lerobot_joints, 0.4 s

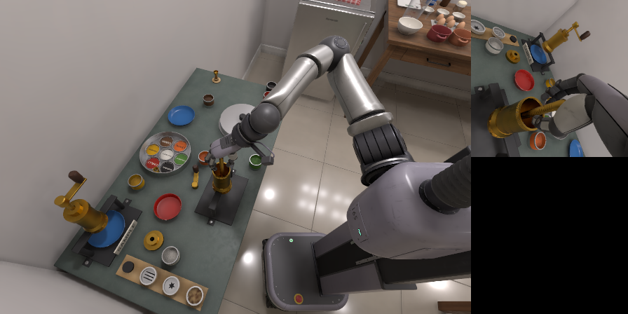R joints 141 68 46 130 74 58 -125, 461 -170 1084, 6 -2 -100, 98 17 5, 26, tips 12 20 104, 20 59 106, 5 59 106, -8 33 54. Torso joints 824. Base. Camera 437 163 1652, -2 -54 -84, -100 0 3
{"j1.pos": 141.4, "j2.pos": 68.4, "j3.pos": 46.3, "j4.pos": 129.6, "j5.pos": 73.5, "j6.pos": 57.9, "j7.pos": -125.3, "grip.pos": 32, "thumb_x.pos": 12.4, "thumb_y.pos": 20.2, "thumb_z.pos": 103.8, "index_x.pos": 20.0, "index_y.pos": 58.7, "index_z.pos": 105.7, "middle_x.pos": 4.8, "middle_y.pos": 59.0, "middle_z.pos": 105.5, "ring_x.pos": -8.3, "ring_y.pos": 33.2, "ring_z.pos": 53.9, "t1.pos": 824.4, "forward.pos": 0.0, "left.pos": 0.0, "turn_left.pos": 0.0}

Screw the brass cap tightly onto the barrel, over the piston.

{"j1.pos": 142.0, "j2.pos": 68.4, "j3.pos": 46.7, "j4.pos": 129.4, "j5.pos": 74.6, "j6.pos": 58.4, "j7.pos": -125.9, "grip.pos": 42, "thumb_x.pos": 12.4, "thumb_y.pos": 12.3, "thumb_z.pos": 104.8, "index_x.pos": 20.0, "index_y.pos": 65.8, "index_z.pos": 105.7, "middle_x.pos": 5.7, "middle_y.pos": 65.9, "middle_z.pos": 105.4, "ring_x.pos": -8.3, "ring_y.pos": 34.1, "ring_z.pos": 55.1, "t1.pos": 824.5, "forward.pos": 0.1, "left.pos": -0.1, "turn_left.pos": 0.0}
